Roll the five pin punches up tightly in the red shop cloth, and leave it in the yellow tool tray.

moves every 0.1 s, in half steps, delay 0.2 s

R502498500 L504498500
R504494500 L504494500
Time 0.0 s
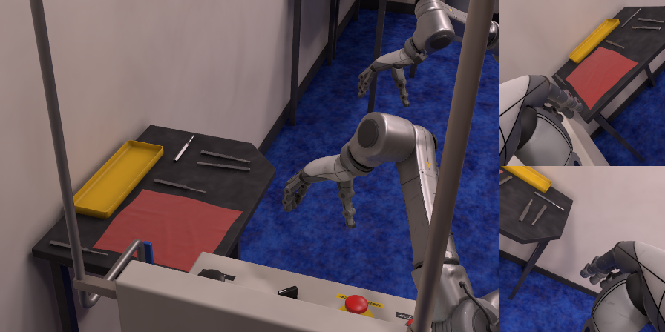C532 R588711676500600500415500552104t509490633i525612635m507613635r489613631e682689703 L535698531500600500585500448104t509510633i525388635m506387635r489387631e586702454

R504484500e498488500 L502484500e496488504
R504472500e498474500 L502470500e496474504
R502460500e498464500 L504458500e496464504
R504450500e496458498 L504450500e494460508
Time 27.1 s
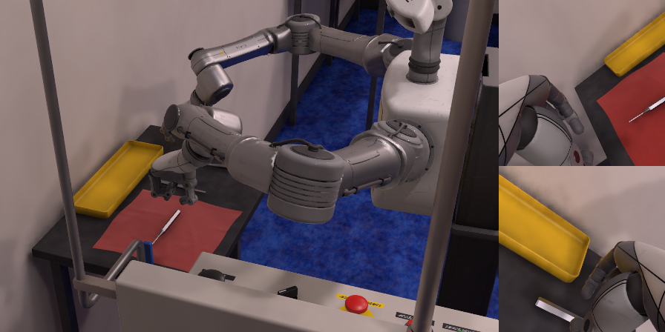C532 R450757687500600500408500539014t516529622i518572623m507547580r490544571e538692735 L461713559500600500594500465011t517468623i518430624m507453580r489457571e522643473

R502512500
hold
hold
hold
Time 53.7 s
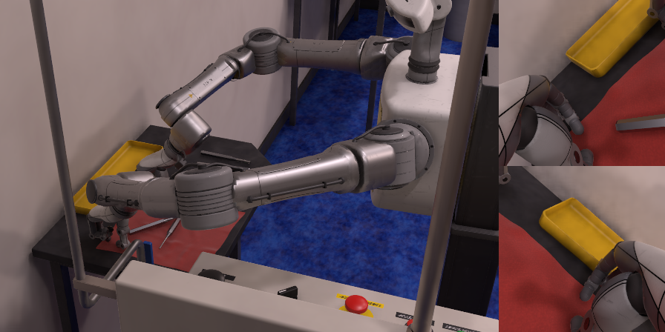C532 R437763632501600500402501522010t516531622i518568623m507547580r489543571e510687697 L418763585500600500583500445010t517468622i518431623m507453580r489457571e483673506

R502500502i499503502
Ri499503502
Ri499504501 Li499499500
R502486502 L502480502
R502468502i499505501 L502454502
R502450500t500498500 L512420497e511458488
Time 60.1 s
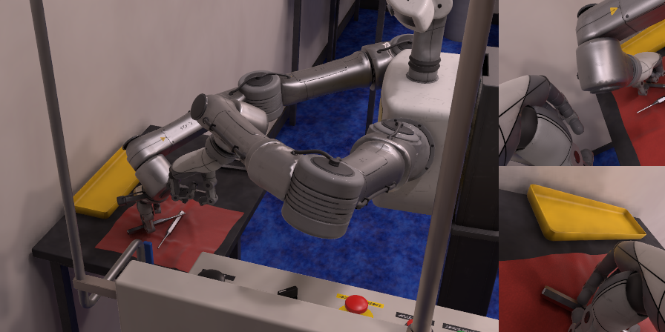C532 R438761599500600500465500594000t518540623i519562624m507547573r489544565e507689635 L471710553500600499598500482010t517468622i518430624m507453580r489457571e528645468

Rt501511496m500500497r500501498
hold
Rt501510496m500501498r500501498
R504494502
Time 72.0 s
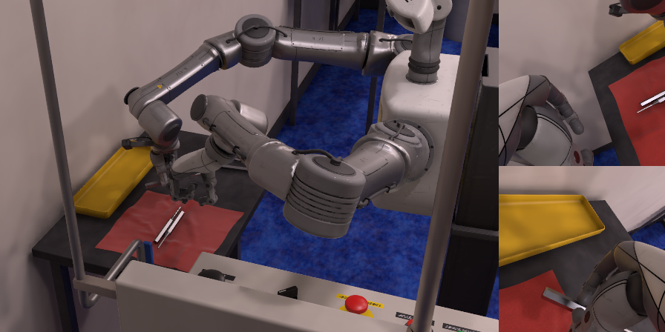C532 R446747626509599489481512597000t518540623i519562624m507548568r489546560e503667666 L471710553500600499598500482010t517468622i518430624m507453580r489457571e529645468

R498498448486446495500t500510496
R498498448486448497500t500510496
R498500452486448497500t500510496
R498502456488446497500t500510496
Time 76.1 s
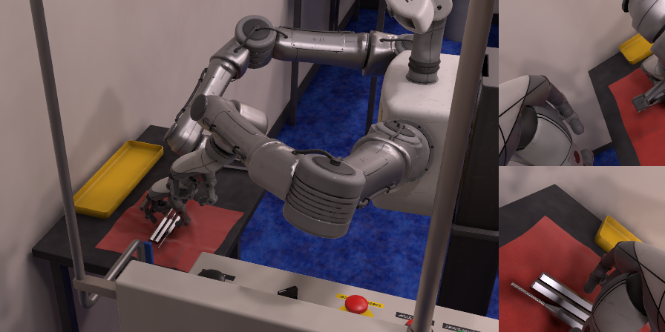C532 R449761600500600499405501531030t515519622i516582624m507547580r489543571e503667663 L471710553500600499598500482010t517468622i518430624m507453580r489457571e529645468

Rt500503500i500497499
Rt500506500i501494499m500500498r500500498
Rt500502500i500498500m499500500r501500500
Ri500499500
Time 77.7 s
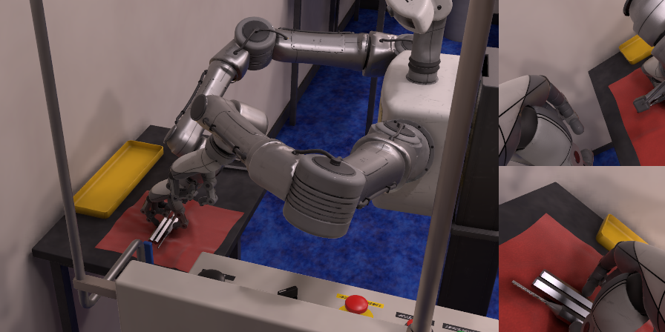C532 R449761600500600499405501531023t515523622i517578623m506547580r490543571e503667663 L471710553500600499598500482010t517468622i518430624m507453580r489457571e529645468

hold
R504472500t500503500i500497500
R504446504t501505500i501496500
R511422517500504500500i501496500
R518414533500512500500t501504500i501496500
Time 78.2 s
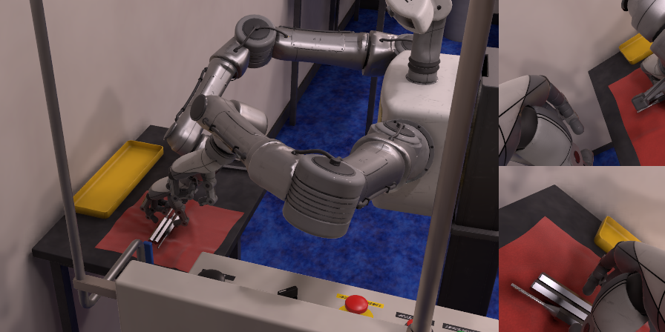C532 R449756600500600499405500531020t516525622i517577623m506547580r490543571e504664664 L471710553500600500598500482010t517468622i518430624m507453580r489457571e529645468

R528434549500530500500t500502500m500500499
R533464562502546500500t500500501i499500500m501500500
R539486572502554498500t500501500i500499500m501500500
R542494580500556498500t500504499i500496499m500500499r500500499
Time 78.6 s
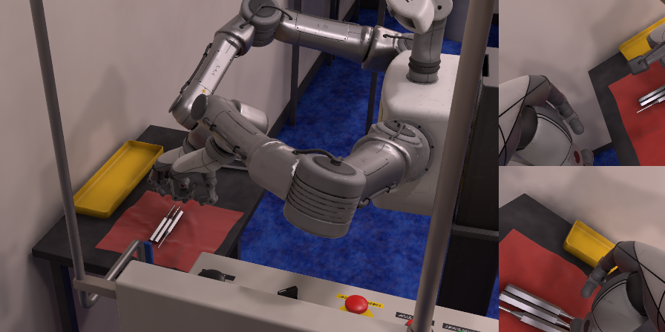C532 R454743610499600499413500549015t516528622i518573623m507547580r490543571e506653670 L471710553500600499598500482010t517468622i518430624m507453580r489457571e529645468

R546498584500556498500t500501500i500499500m499500500r499500500
R548500586502558498500t500504499i500497499m499500499r500500499
R548500586502558498500t500498501i500501501m500500501r500500501
R546500586502556498500
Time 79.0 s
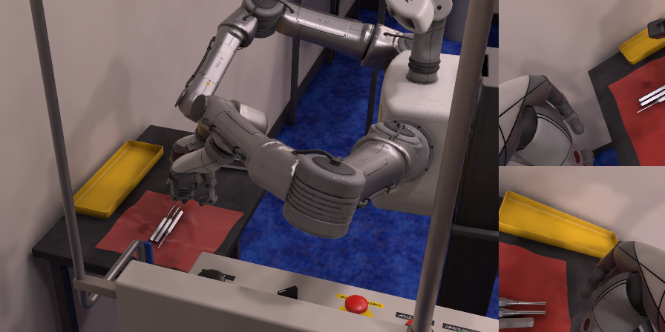C532 R464742627499600499441501580012t516531622i518571623m506547579r489543571e508651678 L471710553500600500598500482010t517468622i518430624m507453580r489457571e529645468

R546500586502556496500
R546500586502558496500t500499500
R546500584502558498500
R546500584500556498500
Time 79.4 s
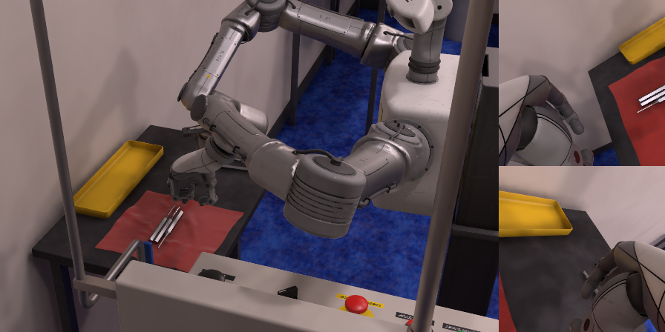C532 R472742643500600499473501596014t516529622i518572624m507547580r489543572e510652686 L471710553500600500598500482010t517468622i518430624m507453580r489457571e529645468

R544504580500556498500e518510553
R541508572502554498500
R533516560502542498500
R526526547500528498500
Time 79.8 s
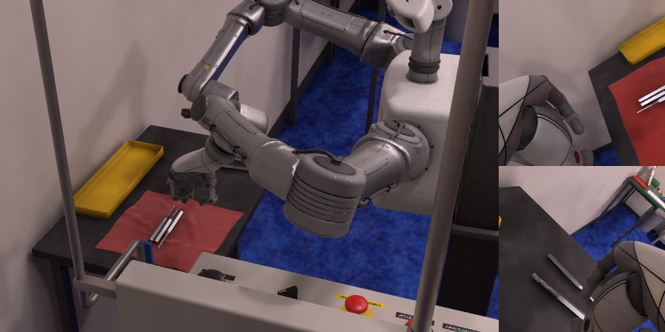C532 R482743661499600499519501598014t516529622i518572624m507547580r489543572e515653701 L471710553500600500598500482010t517468622i518430624m507453580r489457571e529645468

R517536531500516498500
R509538514
R504524504
hold
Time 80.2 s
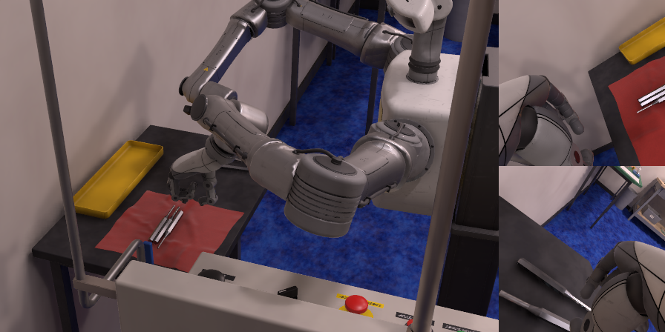C532 R486749668500600499533500594014t516529622i518572624m507547580r489543572e516657706 L471710553500600499598500482010t517468622i518430624m507453580r489457571e529645468

hold
hold
R498514502
R494532500500498500500
R496540500
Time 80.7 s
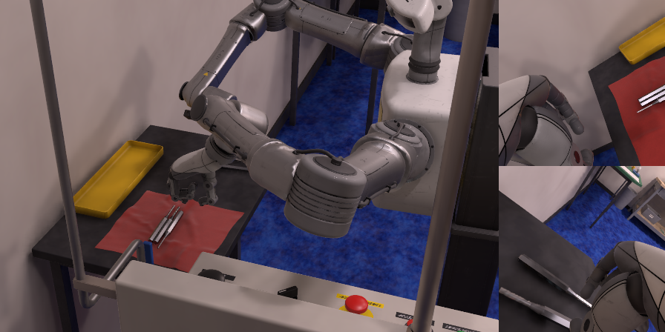C532 R486751668500600500533500595014t516529622i518572624m507547580r489543572e515660706 L471710553500600499598500482010t517468622i518430624m507453580r489457571e529645468

R498540502
R500532502
R502522500
R502510500
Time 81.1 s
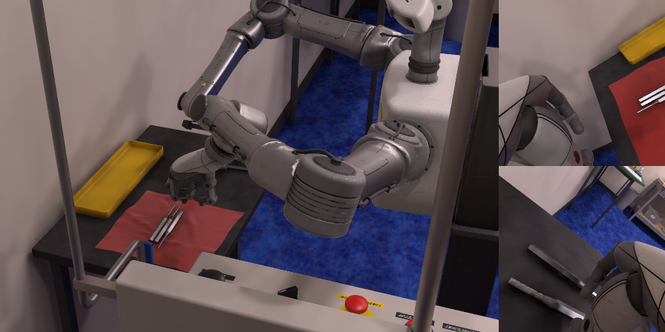C532 R485759668501600500532500595014t516529622i518572624m507547580r489543572e514665704 L471710553500600499598500482010t517468622i518430624m507453580r489457571e529645468

hold
hold
Rt500503500i500497500
Rt501505500i500495500
hold
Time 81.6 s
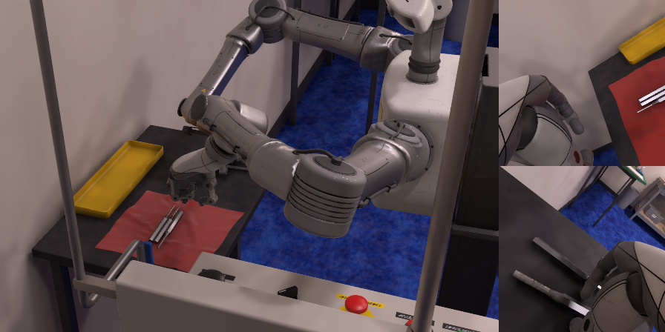C532 R485762668501600500532500595014t516529622i518572624m507547580r489543572e513667704 L471710553500600499598500482010t517468622i518430624m507453580r489457571e529645468

Rt501505500i501495500
Rt501505500i501495500
Rt501505500i501495500
Rt501505500i500495500
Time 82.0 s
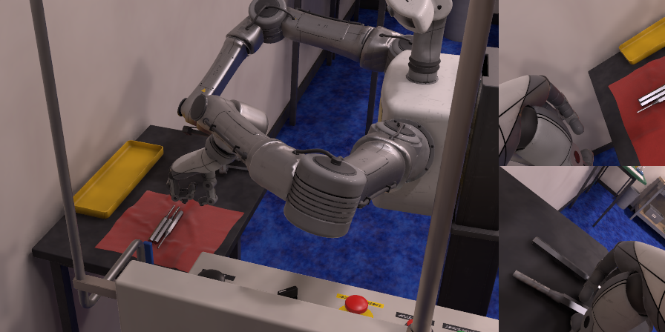C532 R485762668501600500532500595004t517536622i519565624m507547580r489543572e513667704 L471710553500600499598500482010t517468622i518430624m507453580r489457571e529645468

Rt501505500i500495500
Rt500502499i500498499
R504500502t500504498i501495497m500500498r500500498
Rt500504498m500500497r500500497
Rt500506499i501494498m500500496r500500497
Ri501495498m500500497r500500497
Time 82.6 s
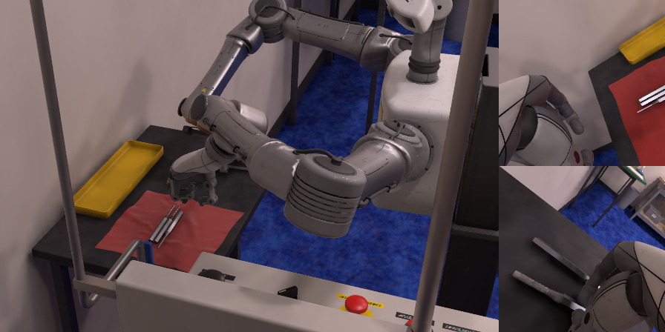C532 R485762668501600500532500595000t518539622i519562623m507547579r489543571e513667704 L471710553500600499598500482010t517468622i518430624m507453580r489457571e529645468

Rt500506498m500500497r500501497
Rt500506498
hold
hold
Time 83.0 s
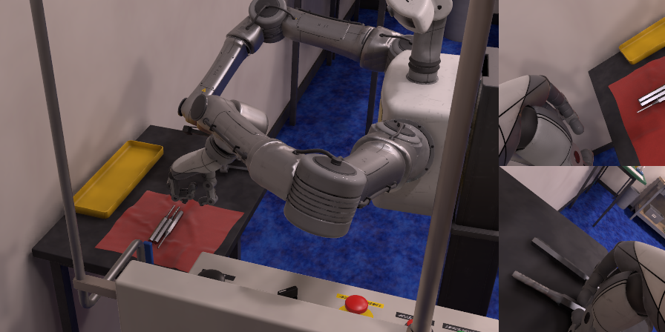C532 R485762668501600500532500595000t518539622i519561623m507547574r489544566e513667704 L471710553500600499598500482010t517468622i518430624m507453580r489457571e529645468

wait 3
R502496502
R502490502
R502480500
R502470500t501507497i501494497m500500498r500501498
R502462502t501508497i501493497
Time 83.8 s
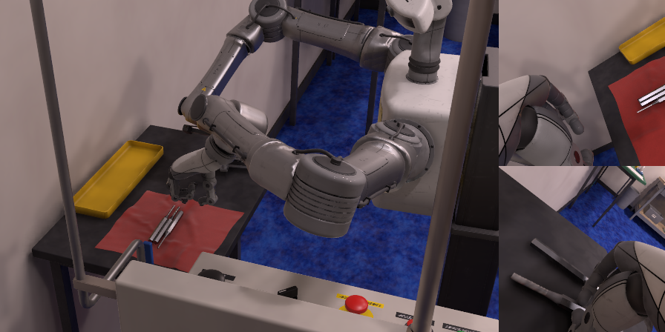C532 R485760668501600500532500595000t518539623i519561624m507547574r489544566e514666704 L471710553500600499598500482010t517468622i518430624m507453580r489457571e529645468

R502458502t501509497m500500497r500501497
R502466500t501510496i501492496m500501497
Rt501510496i502491496r500501498
R502496502t501511496i502490496m500501498r500501498
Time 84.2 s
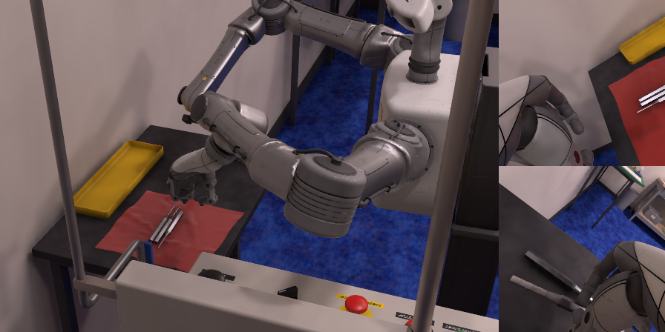C532 R485752668500600500532500595000t518540623i519561624m507547571r489546563e515661705 L471710553500600499598500482010t517468622i518430624m507453580r489457571e529645468

R502498502t501511496m500501498
Rt501511496i501490495
R500484498t501510496r500500499
R498462492t501510496
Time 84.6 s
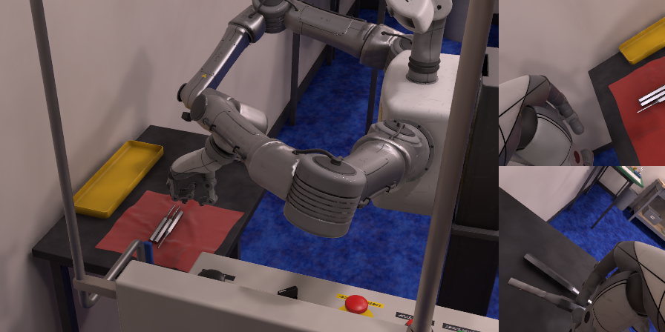C532 R485752668501600500532500595000t518540623i520561624m507549568r489547561e515661705 L471710553500600499598500482010t517468622i518430624m507453580r489457571e529645468

R491454476502490504500t501511496
R482462453508472508500t501511495
R475478435512456511500
R468490422511448513500e474478417
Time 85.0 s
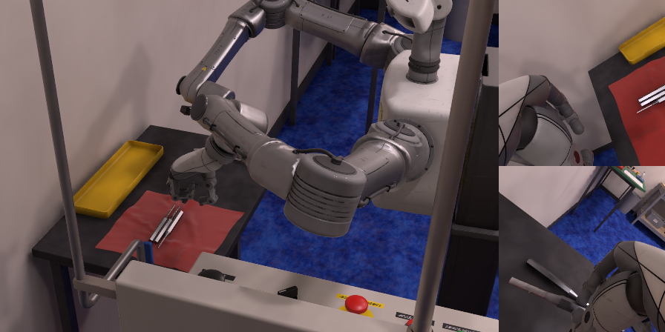C532 R483745664499600501526500596000t518540623i520561624m507549568r489547560e515657704 L471710553500600499598500482010t517468622i518430624m507453580r489457571e529645468

R464496416511446515500
R464498412513446517500
R464498410513446517500
R462498410511444515500
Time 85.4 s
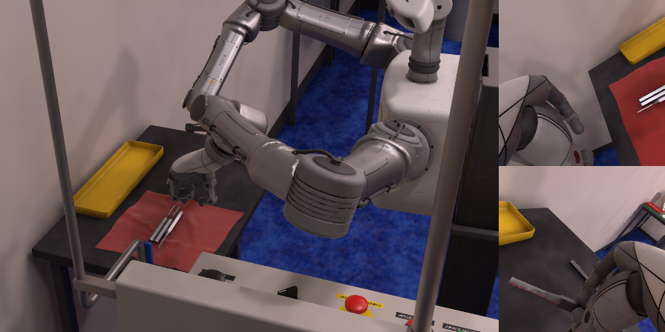C532 R473743645486599509484489598000t518540623i520561624m507549568r489546560e509651682 L471710553500600499598500482010t517468622i518430624m507453580r489457571e529645468

R462498412511444515500
R464498412511444517500
R462498412511444517500
R462498414511446517500
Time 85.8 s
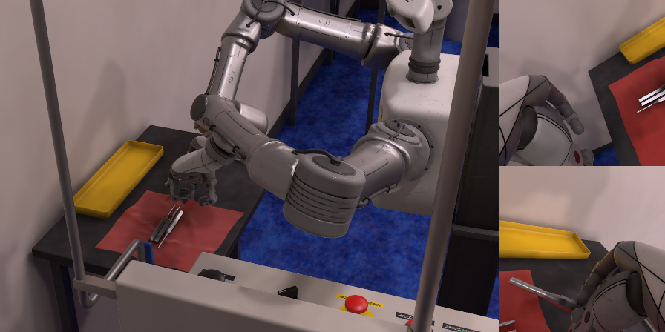C532 R464743626472596509448477582000t518540623i520561624m507549568r489546560e507649665 L471710553500600499598500482010t517468622i518430624m507453580r489457571e529645468

R466500420511446517500
R469506428511446515500
R475518441507456512500
R480534455504472508500
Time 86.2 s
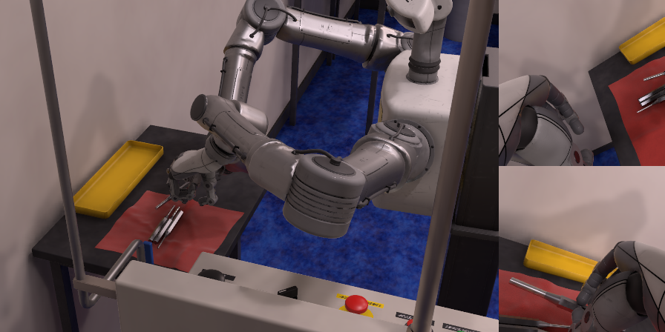C532 R455744608460591505423463553000t518540623i520561624m507549568r489546560e507649653 L471710553500600499598500482010t517468622i518430624m507453580r489457571e528645468

R487544471502486504500
R497542488
R502530498498498502500
R502512502
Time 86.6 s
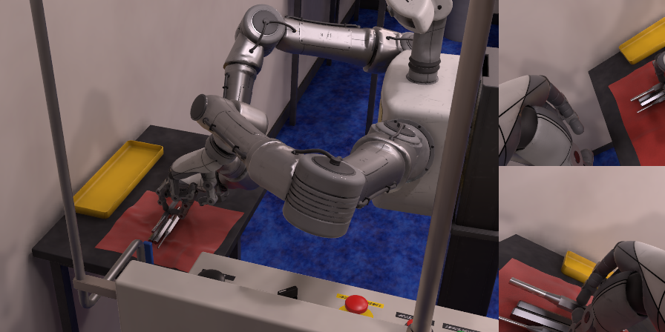C532 R451753601457590502418460541000t518540623i520561624m507549568r489546560e506656648 L471710553500600499598500482010t517468622i518430624m507453580r489457571e528645468

hold
hold
hold
hold
hold
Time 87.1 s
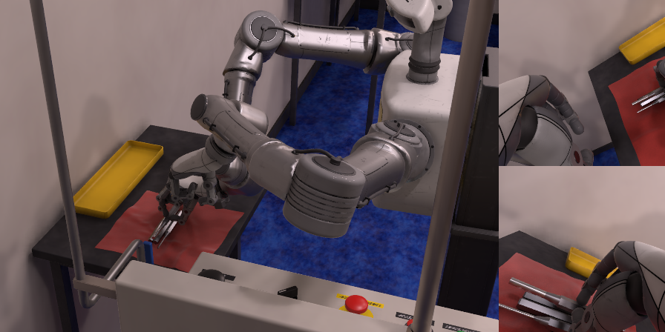C532 R451755601456590501418459541000t518540623i520561624m507549568r489546560e506657648 L471710553500600499598500482010t517468622i518430624m507453580r489457571e528645468

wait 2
R502504500504498500500
R500510500506496498500
R502512500
R502508502
hold
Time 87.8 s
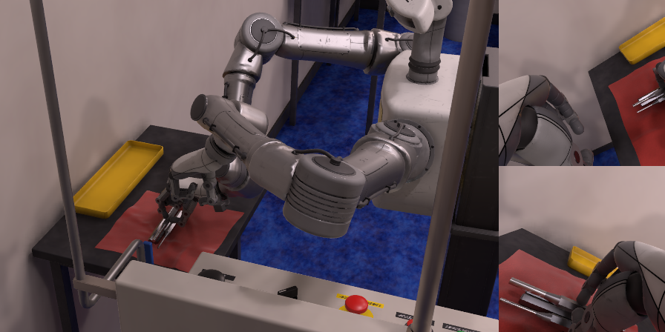C532 R451756600457590503417459538000t518540623i520561624m507549568r489546560e506658647 L471710553500600499598500482010t517468622i518430624m507453580r489457571e528645468

R502500502t501508497i501493497
Rt500503499i500497499
Rt500499500i500501500
hold
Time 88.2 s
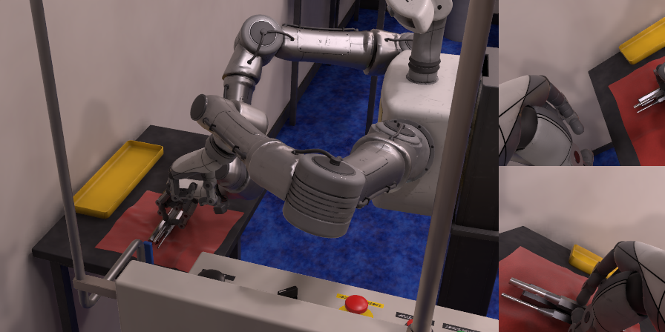C532 R451758601457590502417459538000t518540623i520561624m507549568r489546560e505659647 L471710553500600499598500482010t517468622i518430624m507453580r489457571e528645468

Rt500499500i500501500
Rt500499500i500502500
Rt500497500i500504500
Rt499495500i499505500m500499503r500499503
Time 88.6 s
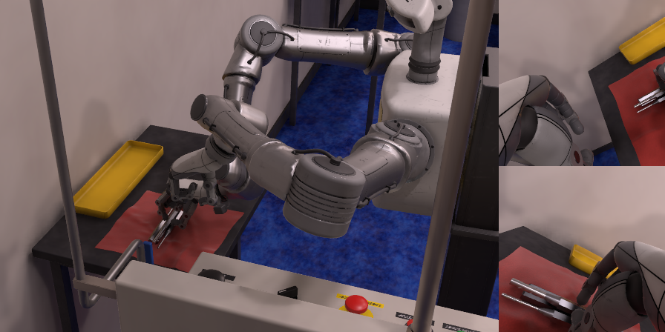C532 R451758601457590502417459538001t518538623i519563624m507549568r489546560e505659647 L471710553500600499598500482010t517468622i518430624m507453580r489457571e528645468

Rt499496499m500499506r500499506
Rt500498499i499501499m500500506r500499506
Rm500500507r500499506
Rm500499506r500498505
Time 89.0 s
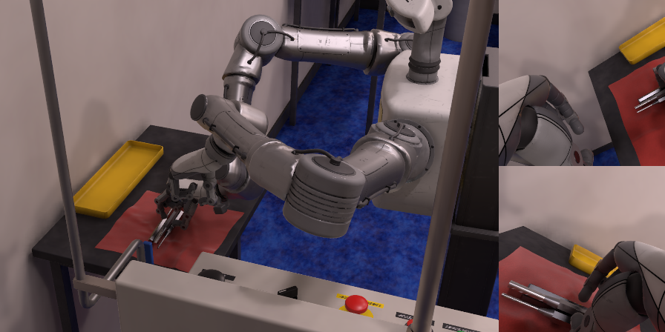C532 R451758601457590502417459538007t517534622i519567624m507548572r489545565e505659647 L471710553500600499598500482010t517468622i518430624m507453580r489457571e528645468

hold
Rr500499502
Rm500500501
R504494500t500498500i500502500
R504472502t499495500i499505500
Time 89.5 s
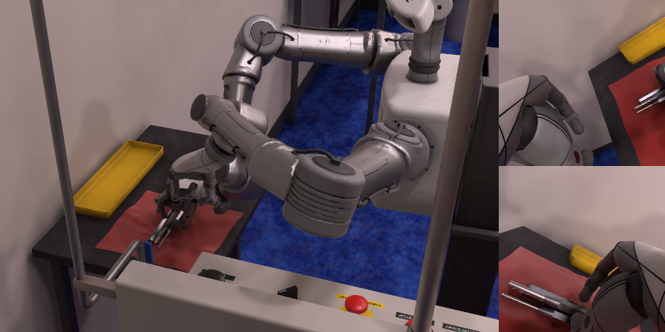C532 R451758601457590502417459538006t517534622i518567624m507547579r489543571e505659647 L471710553500600499598500482010t517468622i518430624m507453580r489457571e528645468

R504448506500502500500
R509434524498510498500
R516434547496520496500
R521452567492536492500
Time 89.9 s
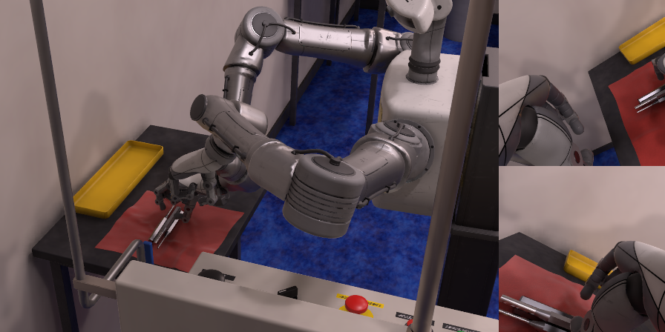C532 R452749603457590503418460541013t516530622i518572624m507547580r489543571e507652650 L471710553500600500598500482010t517468622i518430624m507453580r489457571e528645468

R524476579488548489500
R526492589486554489500
R528498595489556487500
R529500599489556487500
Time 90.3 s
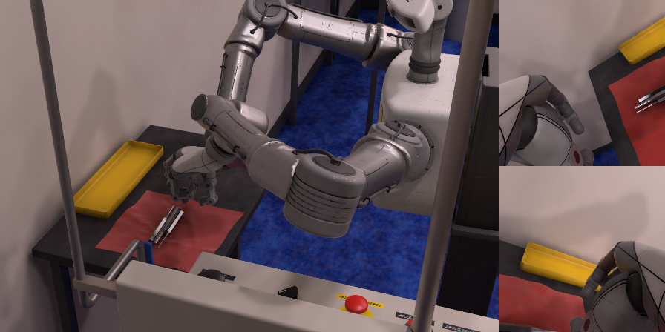C532 R456742616463593507430467564014t516529622i518572624m507547580r489543571e507647657 L471710553500600500598500482010t517468622i518430624m507453580r489457571e528645468

R531500600489554487500
R531500600487554487500
R529498599487556487500
R529498601489556487500
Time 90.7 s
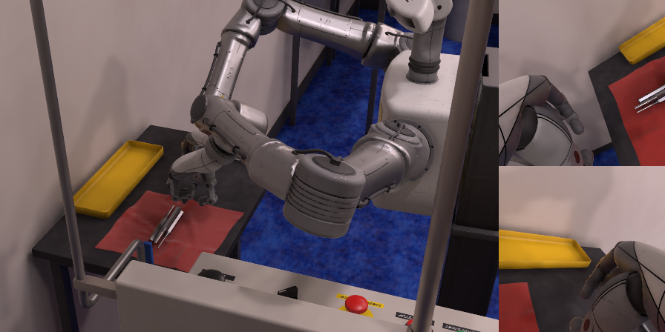C532 R464742640477597510464482591014t516529622i518572624m507547580r489543571e508649676 L471710553500600500598500482010t517468622i518430624m507453580r489457571e529645468

R529500601489556487500
R529500601489556487500
R531502602489556487500
R530504595487554487500
